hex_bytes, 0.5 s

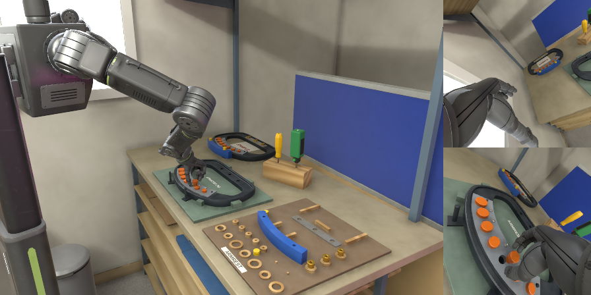R -115 545 1182, 0 100 3, 61 -2 79, 35, tips 12 15 104, 20 63 105, 5 62 105, -9 34 55, -18 33 50. L -524 121 1529, 1 100 0, -74 1 -67, 81, tips 13 10 103, 18 -89 104, 3 -90 105, -11 -90 102, -24 -88 86. Base. Camera 609, -1 33 94, 100 2 0

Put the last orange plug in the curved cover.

7F98067F38117F2855948800800800800800800800800800800800800800800800800800800800800800000800800800800800800800800800800800800800800800800800800
